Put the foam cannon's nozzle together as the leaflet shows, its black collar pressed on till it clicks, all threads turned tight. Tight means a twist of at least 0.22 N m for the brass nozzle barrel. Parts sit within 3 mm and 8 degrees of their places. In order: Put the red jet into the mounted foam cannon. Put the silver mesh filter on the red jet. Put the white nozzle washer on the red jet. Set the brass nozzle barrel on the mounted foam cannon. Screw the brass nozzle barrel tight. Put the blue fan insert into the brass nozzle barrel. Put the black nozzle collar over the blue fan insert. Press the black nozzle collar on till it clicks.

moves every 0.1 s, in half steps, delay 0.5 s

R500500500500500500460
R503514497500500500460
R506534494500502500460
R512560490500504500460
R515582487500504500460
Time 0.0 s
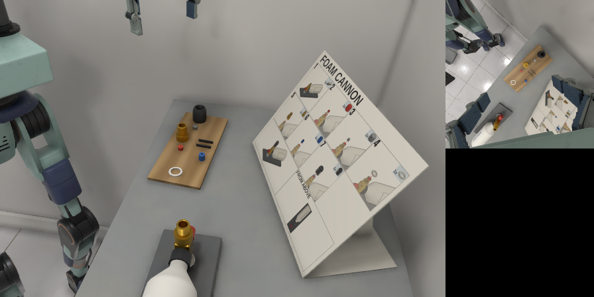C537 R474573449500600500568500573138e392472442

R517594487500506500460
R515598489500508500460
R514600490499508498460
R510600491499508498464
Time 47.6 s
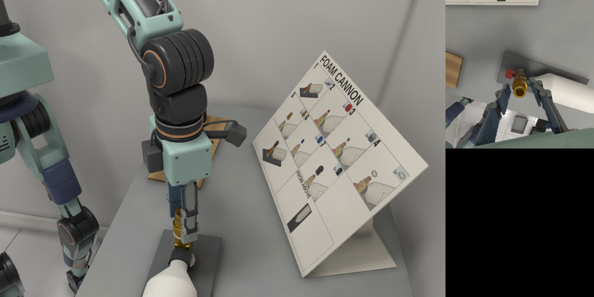C537 R489620357500600500568500427048e432509409

R500502500500390500500
R500500500500390500500
R500500500502390499500
R500500500500390500500
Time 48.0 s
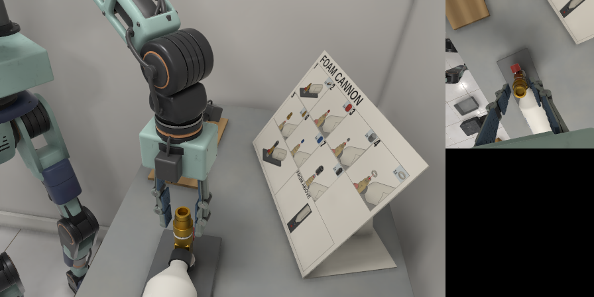C537 R489620356500600500600500491048e428507404

R500500500500390500500
R501500502500390500500
R498500499500390500500
R500500500500390500500
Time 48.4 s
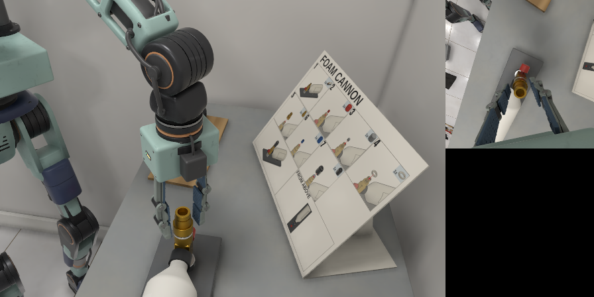C537 R490620357500600500565500576048e425507398

R500500500500390500500
R500502500500392500500
R500502500500390500500
R500500500500390500500
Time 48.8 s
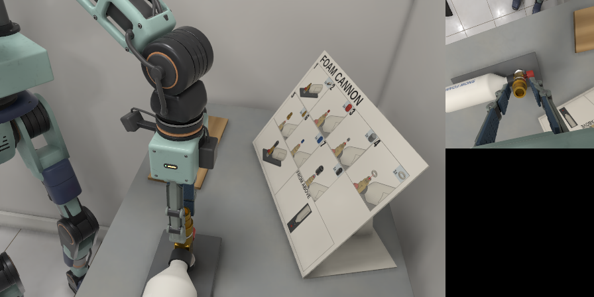C537 R490620357500600500498500600048e421507393

R500500500500390500500
R500500500500390500500
R500500500500390500500
R500500500500390500500e482518470
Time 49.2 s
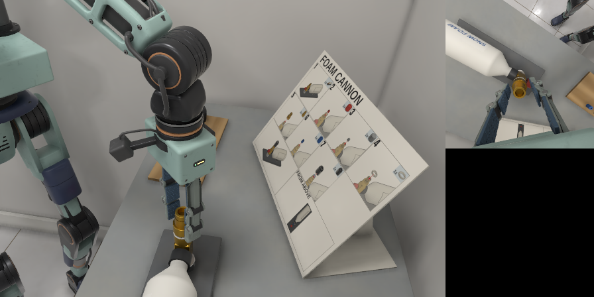C537 R489620357500600499418500557048e418509387

R500500500500390500500
R500500500502400499500
R500500500500440500500
R502500499500480500500
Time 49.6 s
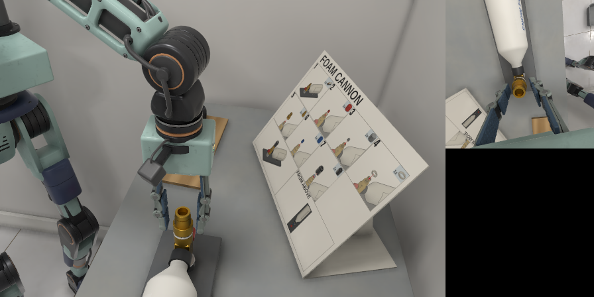C537 R490620357500600499401500488048e414511382

hold
hold
R498500501500502500480
hold
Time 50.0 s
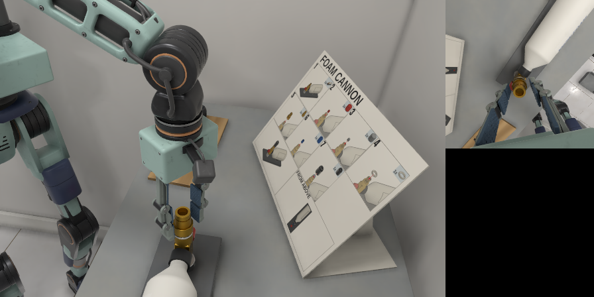C537 R489620357500600500437500423048e411515377

R500500500
hold
hold
hold
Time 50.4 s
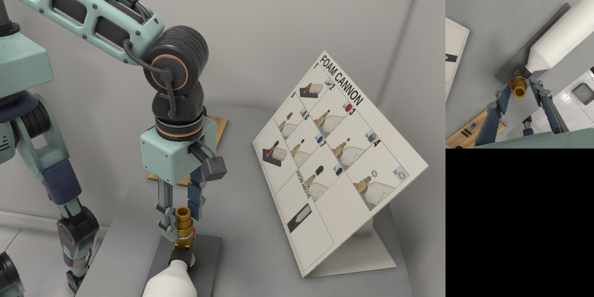C537 R490620357500600500439500421048e411515377

R499500498500510500492
R500500500500548500500
R500500500500584500500
R499500498500600500500
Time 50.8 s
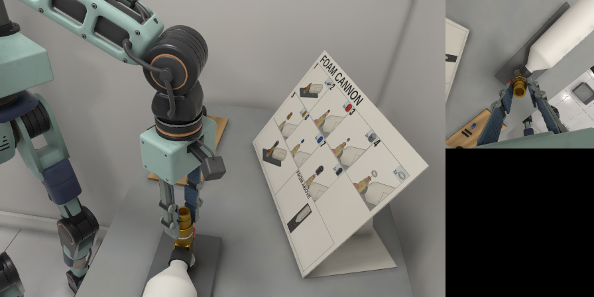C537 R490620357500600500439500421034e411515377

R499500498500604500500
R499500498500604500500
R499500498500604500500
R498500499500604500500
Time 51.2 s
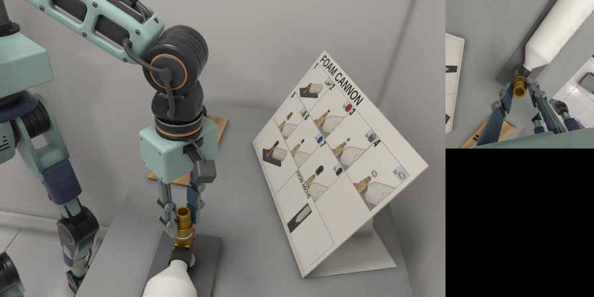C537 R490620357500600500416500446034e413513379

R498500499498604501500
R498500499499604502500
R498500499501598502500
R496500499501572502500
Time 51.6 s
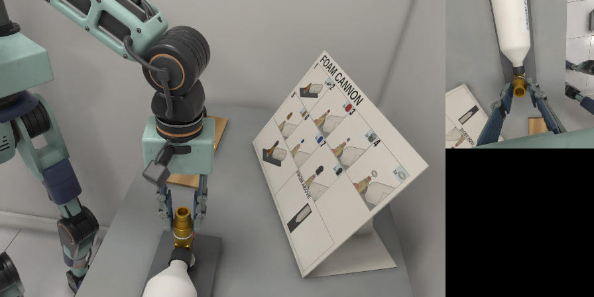C537 R490620357500600500405500530034e416510384

R496500499501548502500
R496500499501536502500
R496500499501534502500
R496500499501532502500
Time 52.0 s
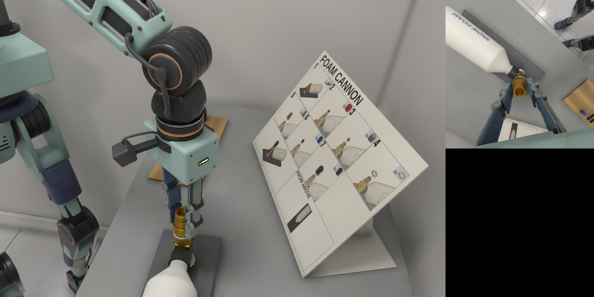C537 R490620357501600500444500583034e419508389

R496500499501540502500
R496500499501566502500
R496502499501590502500
R496502501501602502500
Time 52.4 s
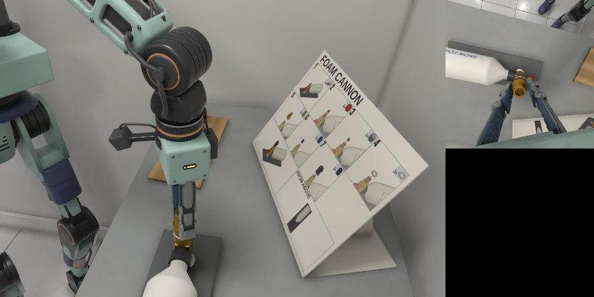C537 R490620357501600500473500596034e420508392

R496502501501604502500
R496502501502602501500
R496502501502602501500
R496502501502604501500
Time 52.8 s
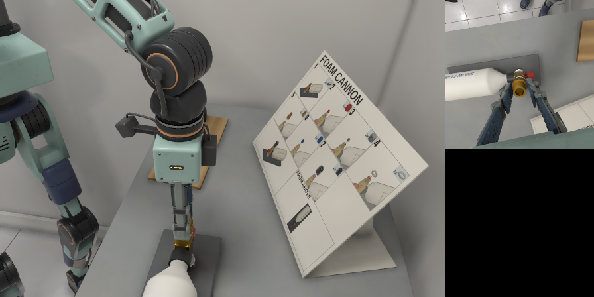C537 R490620357501600500521500598034e422507395

R497502503501604502500
R497502503501604502500
R497502503501596502500
R499502502501572502500
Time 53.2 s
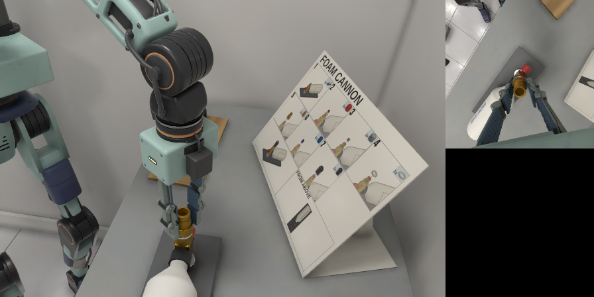C537 R490620356500600500584500554034e426507400

R499502502501548502500
R499502502501536502500
R499502502501534502500
R499502502501532502500
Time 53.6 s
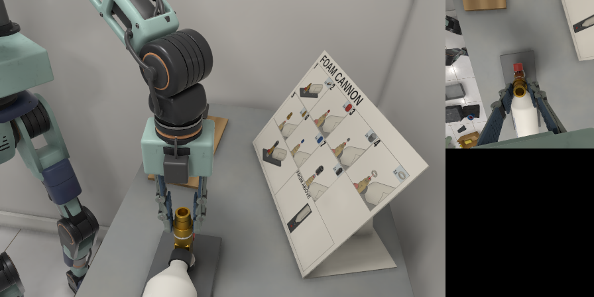C537 R490620356501600500598499481034e429507405

R499502502501540502500
R499502502501566502500
R499502502501590502500
R501502502502600501500
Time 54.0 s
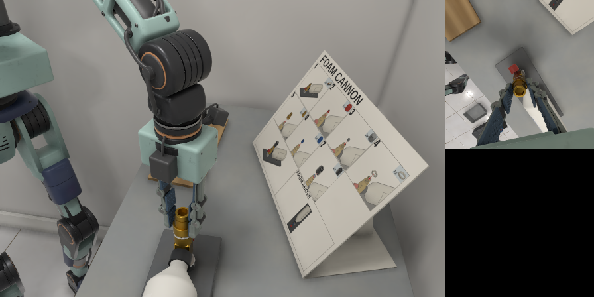C537 R489620356501600500585499448034e431508407

R501502502502604501500
R501502502501604502500
R500502500501604502500
R500502500502602501500
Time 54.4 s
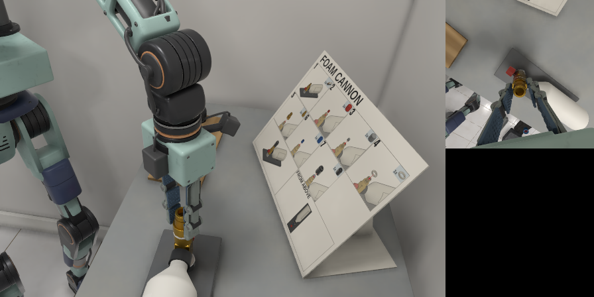C537 R489620356501600500546499411034e433508411

R500502500502594501500
R500502500501558502500
hold
R499502498500502500500
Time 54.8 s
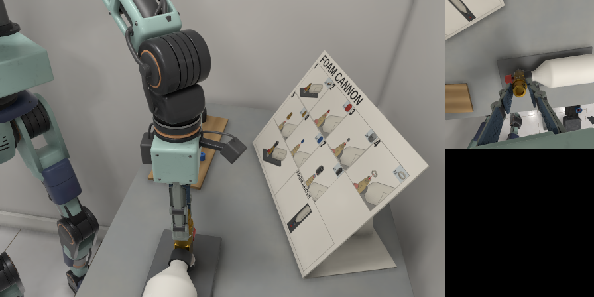C537 R489620357501600500470500405034e436511416

hold
R499502498500500500514
hold
hold
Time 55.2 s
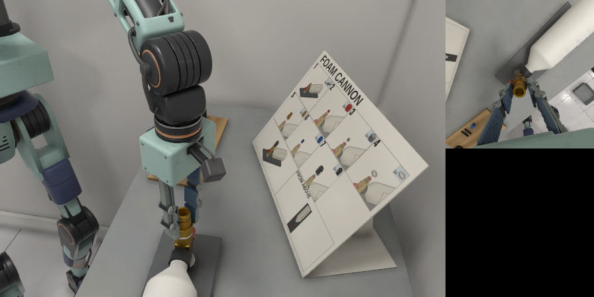C537 R489620357500600500439500421034e438513418

hold
R500498500500488500500
R500498500500448500500
R500500500499410498500
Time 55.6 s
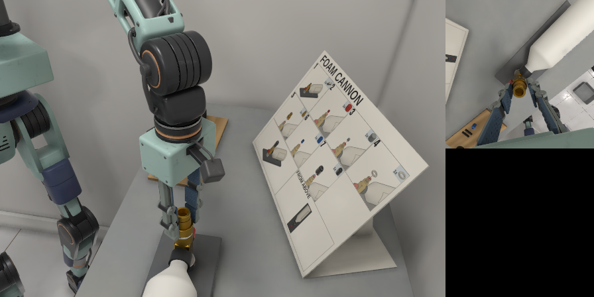C537 R489621356500600500438500421047e438513418

R502500499499392498500
R500500500500390500500
R502498499500388500500
R500500500500390500500
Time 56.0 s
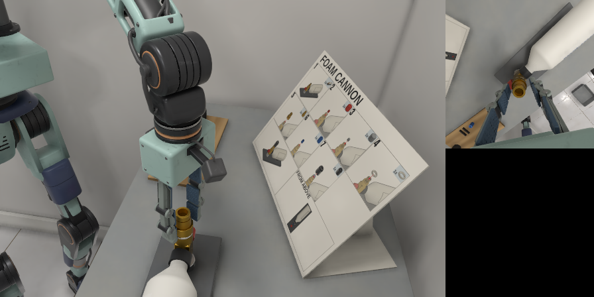C537 R489621357500600500453500412048e437512417

R498500501500390500500
R498500501500388500500
R500500500501388498500
R500500500502390499500
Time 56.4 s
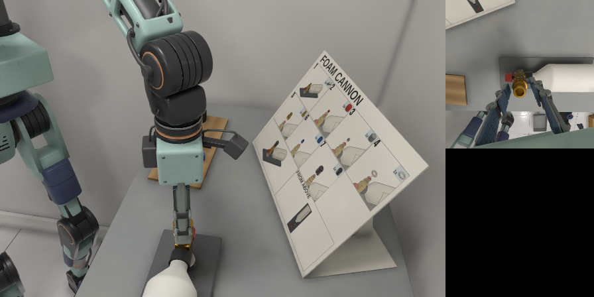C537 R489621356500600500533500406048e434510412

R500500500500392500500
R502500499500390500500
R500500500500388500500
R498500501500390500500
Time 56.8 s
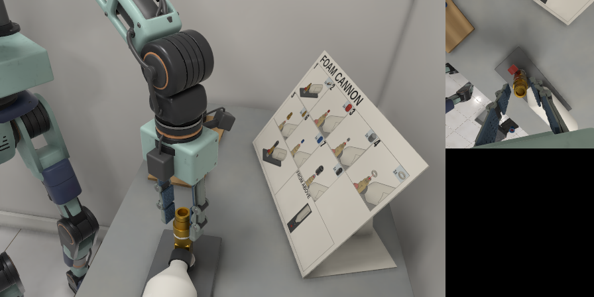C537 R489621357500600500592500462048e430508406

R500500500500390500500
R500500500502390499500
R500500500502390499500
R500500500500390500500
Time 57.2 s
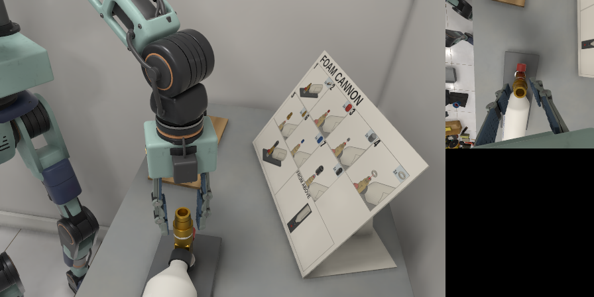C537 R489621357499600500586501552048e427507401

R500500500500390500500
R500500500500390500500
R500500500500390500500
R500500500502392499500
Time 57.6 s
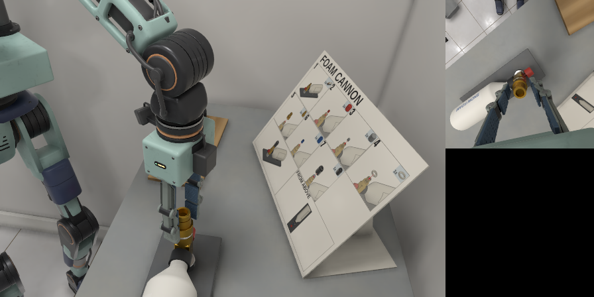C537 R489621357500600500529500596048e423507395

R500500500502388499500
R499500498500390500500
R500500500499388498500
R500500500499390498500
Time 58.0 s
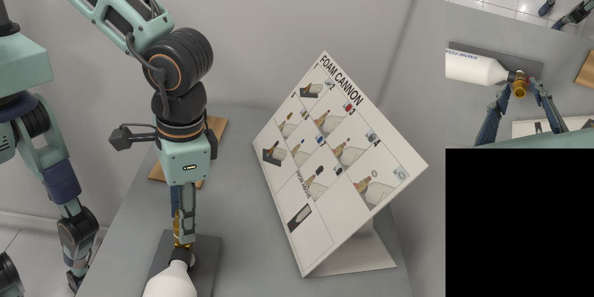C537 R489620357499600499449500586048e420508390

R500500500500390500500
R501500502500390500500
R500502500500390500500
R500500500500400500500e484520474
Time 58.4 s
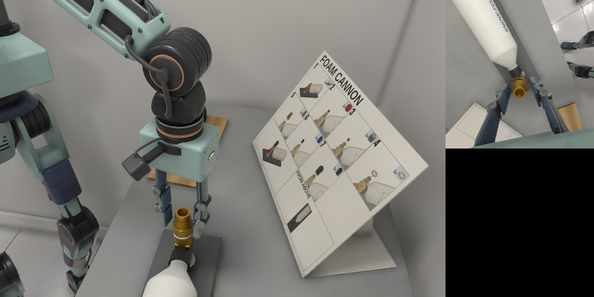C537 R490620357500600500402500519048e416510384

R500500500500440500500
R500500500500480500500
hold
hold
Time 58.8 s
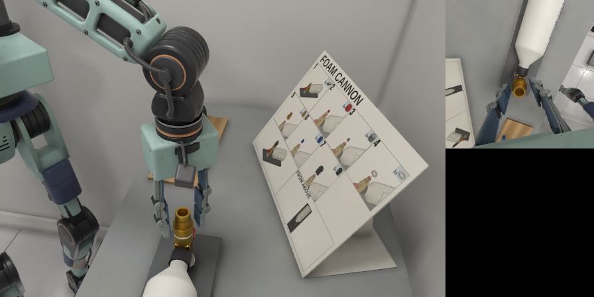C537 R489621357500600500420500440048e413513379

R500500500500502500474
hold
R500500500
hold
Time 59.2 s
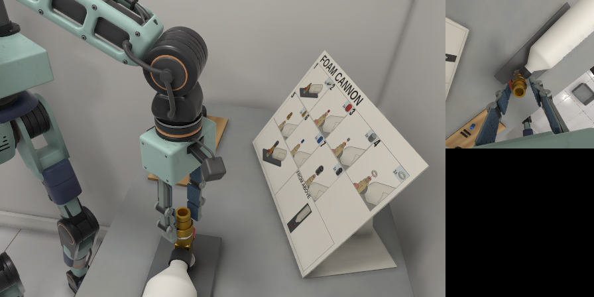C537 R490620357500600500439500420048e411515377

hold
hold
R499500498500510500500
R499502498500548500500
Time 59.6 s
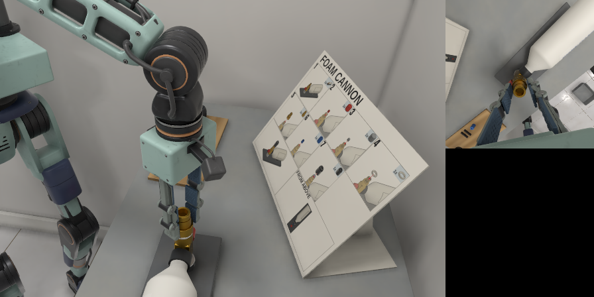C537 R490620357500600500439500421034e411515377

R499502498500588500500
R499502498500604500500
R499502498500606500500
R499502498500606500500
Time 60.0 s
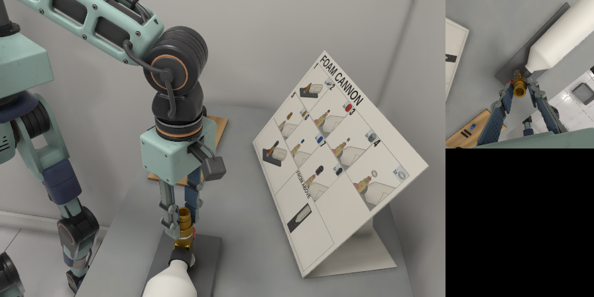C537 R490620357500600500437500423034e411515377

R498502499500606500500
R498502499500606500500
R498502499500608500500
R498502499498608501500
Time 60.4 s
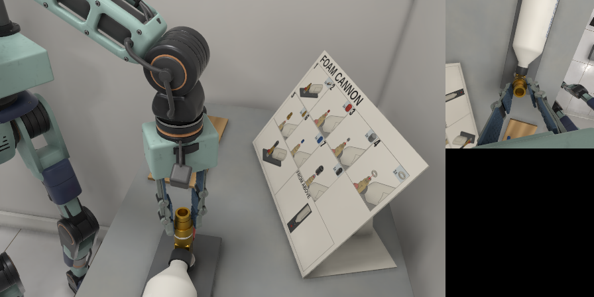C537 R490620357500600500401500483034e414512382

R498502499499606502500
R496502499501606502500
R496502499501606502500
R496502499501606502500
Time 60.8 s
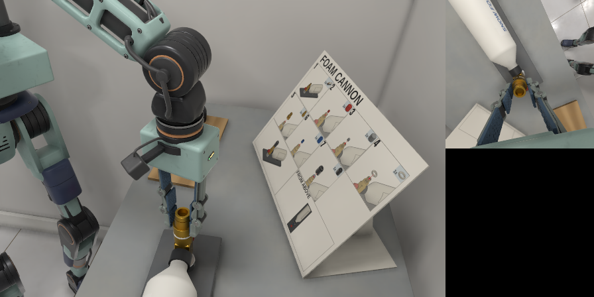C537 R490621357500600500426500567034e417510387

R496502499501606502500
R496502501501608502500
R496502501501606502500
R496502501501606502500
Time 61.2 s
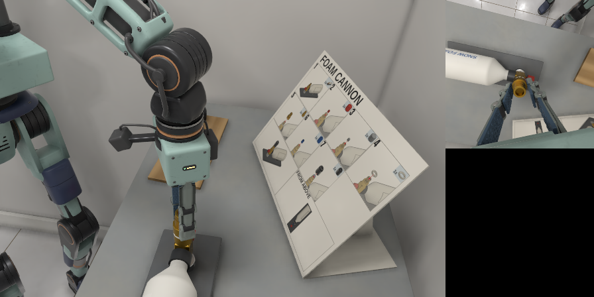C537 R490621357501600500497500600034e421508392

R496502501501606502500
R496502501502606501500
R496502501502606501500
R497502503501606502500
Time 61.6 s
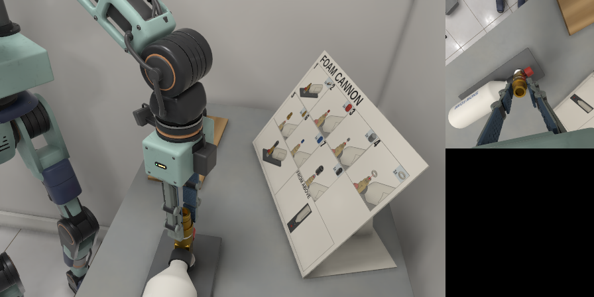C537 R490621356501600500562500578034e424507398

R499502502501608502500
R499502502501606502500
R499502502501604502500
R499502502501606502500
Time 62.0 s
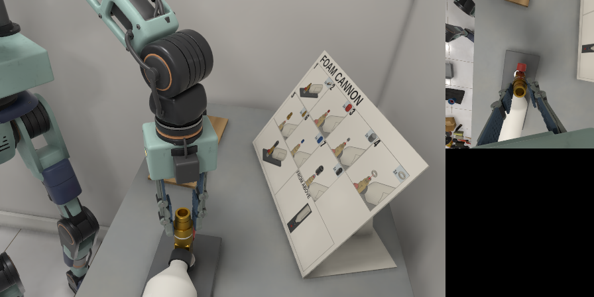C537 R490621356500600500600500500034e428507403

R499502502501604502500
R500502500501592502500
R500502500501578502500
R500502500502564501500
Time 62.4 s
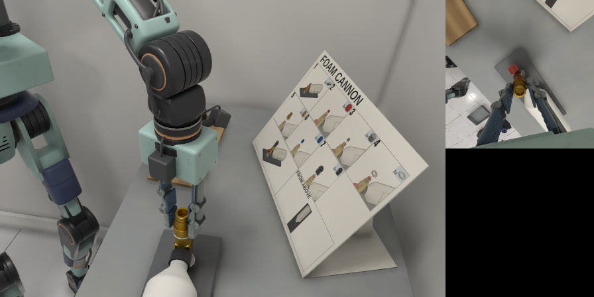C537 R489621356501600500569499428034e431508408

R500502500502550501500
R500502500502538501500
R500502500502530501500
R500502500502524501500
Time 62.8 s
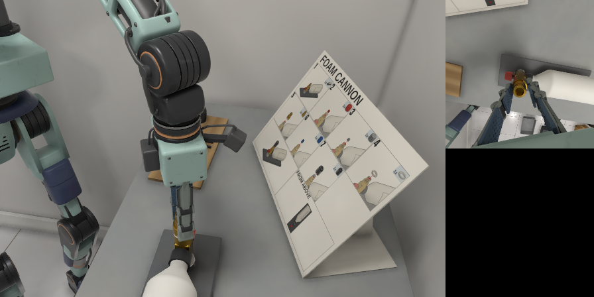C537 R489621356501600499516499401034e434510413

R500502500500520500500
R500502500500518500500
R500502500500518500500
R500502500500518500500
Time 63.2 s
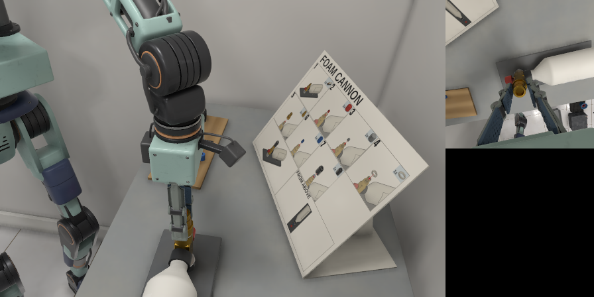C537 R489621356500600500485500401034e436511415

R500502500502518499500
R500500500500500500500
hold
hold
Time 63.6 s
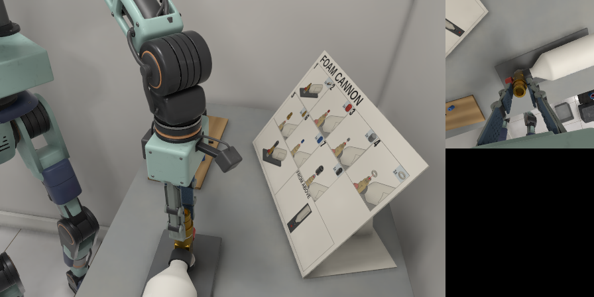C537 R489621357500600500471500404034e436511416

hold
hold
R500500500500502500500
R500500500500506500500
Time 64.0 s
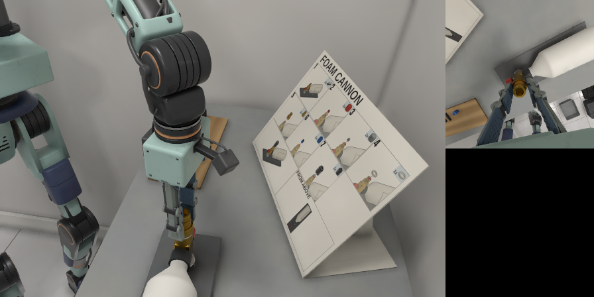C537 R489621357501600500467500406034e437511416

hold
R500500500500504500500
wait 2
R500500500500506500500
R500500500500508500500
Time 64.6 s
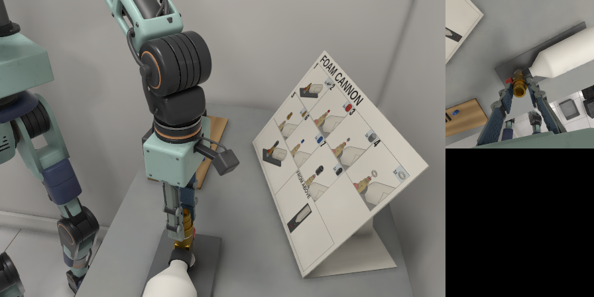C537 R489621357501600500465500406034e437511416

R500500500500506500500
hold
hold
R500500500500502500513
hold
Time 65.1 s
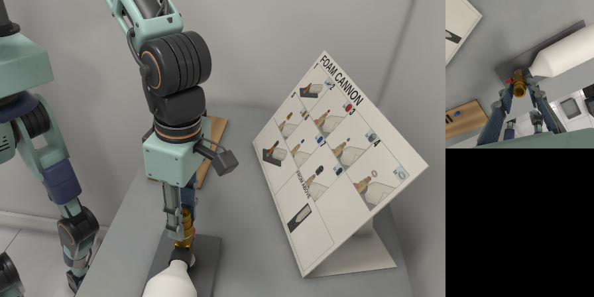C537 R489621357501600500463500407034e437512416

hold
hold
R500486500
R500464500500498500500
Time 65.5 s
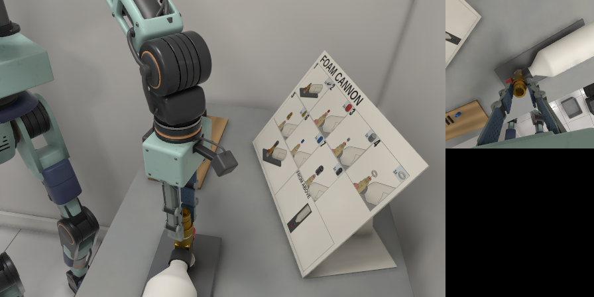C537 R489621357501600500462500408036e437512416

R502442512500492500500
R502428533500488500500
R502438562500484500480
R506466590500482500500
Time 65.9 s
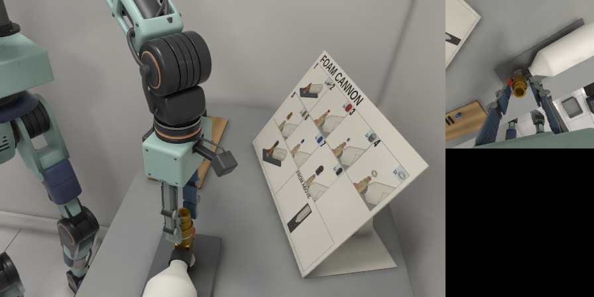C537 R489620357500600500461500408047e437511417

R507490606501478502500
R508500610499476502500
R508506608501474502500
R506512611501472502500
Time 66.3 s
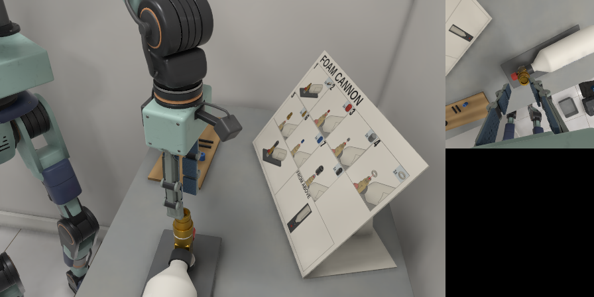C537 R490606364501600500469500405046e432502422

R508520608500472500500
R507524606500472500500
R507532605502472501500
R506538603502474501500
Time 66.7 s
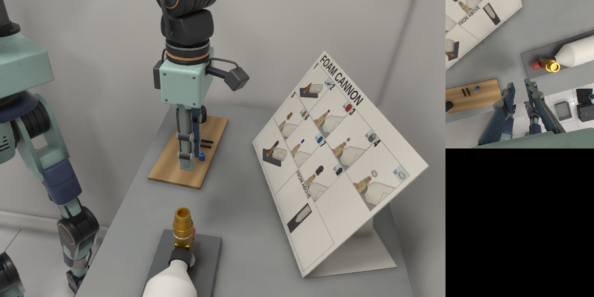C537 R492605387500600499486499401027e428495435

R506548596500474500500
R505560593500476500500
R505568578500480500500
R504572553500484500500
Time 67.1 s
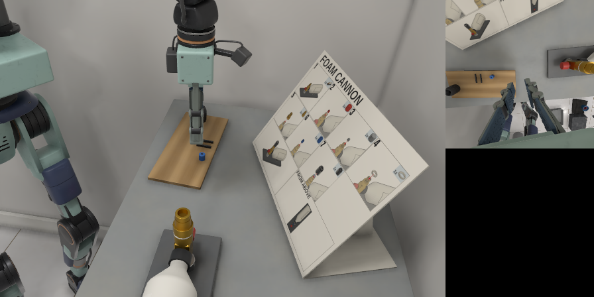C537 R493612414500600500510500401027e426494445

R504564532502488499500
R503548516502492499500
R501528504
R500510500501498498500
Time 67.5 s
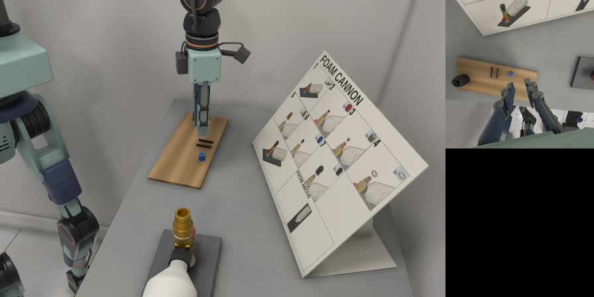C537 R495625432500600499527499404027e429498453

hold
R500500500500500500500
hold
hold
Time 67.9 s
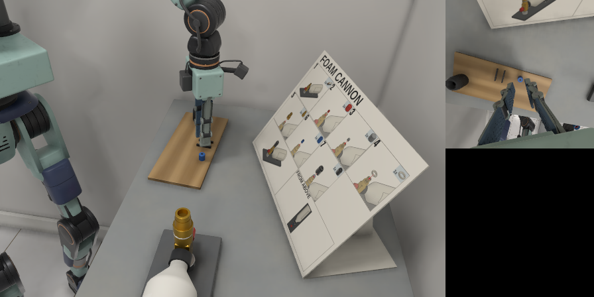C537 R495635435500600499532500405027e434503454

R498516499
R497534497
R499540496
R501536498
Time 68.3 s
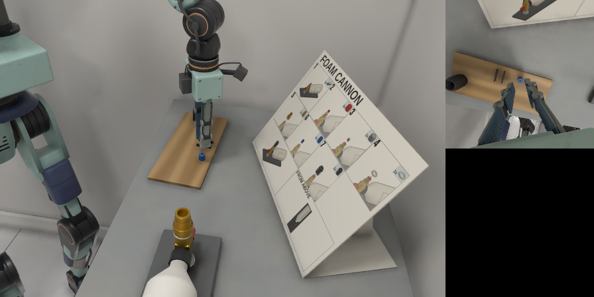C537 R495635435500600500532500405027e434503454

R500528500
R500522500
hold
hold
